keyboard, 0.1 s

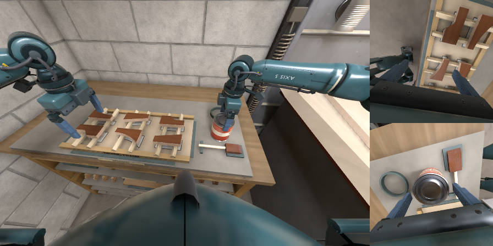R 165 358 372, -1 100 1, -12 1 -99, 102. L -320 289 290, 0 100 0, 12 0 99, 110. Base. Head 0 46. Camera 483, 0 72 69, 100 0 0

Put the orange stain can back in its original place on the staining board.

R> f8
